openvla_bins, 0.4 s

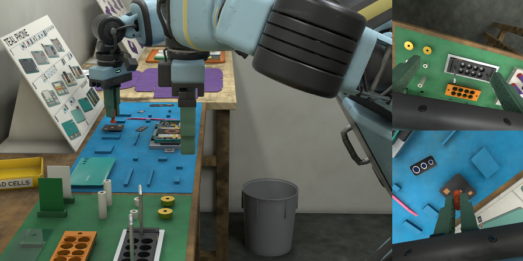R -210 -48 1612, 1 96 30, -54 26 -80, 9. L -12 5 988, 0 95 30, 0 30 -95, 110. Base. Camera 477, 0 -96 -29

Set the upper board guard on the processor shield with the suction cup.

128 137 130 130 129 131 1 128 128 128 128 128 128 255 128 128 128
